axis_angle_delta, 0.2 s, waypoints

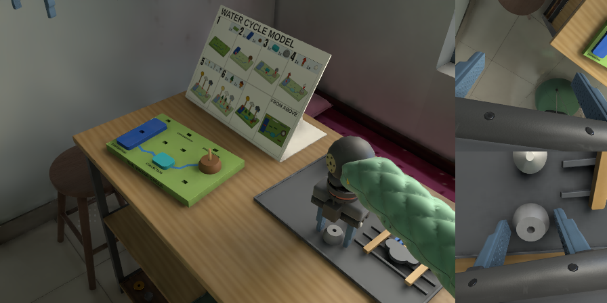R 808 -329 21, 0 0 -100, -25 -97 0, 56. L 875 522 337, 0 0 -100, 0 -100 0, 110. Camera 123 -431 776, 69 36 -63, 47 -88 0

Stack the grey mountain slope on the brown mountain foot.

right position: 0.0 0.0 0.0; gripper: 3.4
left position: 0.0 0.0 0.0; rotation: -0.76 0.37 -0.54 0.1
